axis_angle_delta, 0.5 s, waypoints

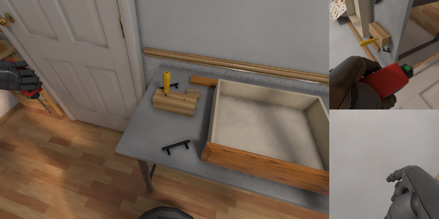R 369 -382 439, 69 73 2, 72 -68 11, 72, tips 15 -12 123, 15 105 124, 7 44 74, -10 40 66, -22 39 60. L 444 467 264, 83 8 -55, 7 97 24, 15, tips 21 -32 123, 25 -75 126, 5 -50 112, -10 -38 102, -21 -41 100. Base. Head 5 48. Camera 86 8 583, 64 6 -77, 9 -100 0

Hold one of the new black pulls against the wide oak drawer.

right position: 5.8 9.3 2.8; rotation: -0.84 -0.54 0.08 33.2; gripper: 7.2; thumb: 0.0 0.0 0.0; index: 0.0 0.0 0.0; middle: 0.0 0.0 0.0; ring: 0.0 0.0 0.0; little: 0.0 0.0 0.0
left position: 0.0 0.0 0.0; rotation: -0.34 0.94 -0.04 0.1; gripper: 0.1; thumb: -0.3 -2.7 -1.1; index: -0.1 1.2 -0.1; middle: 0.0 0.7 -0.5; ring: 0.0 0.6 -0.8; little: 0.1 0.2 -0.1
base: 0.0 0.0 0.0
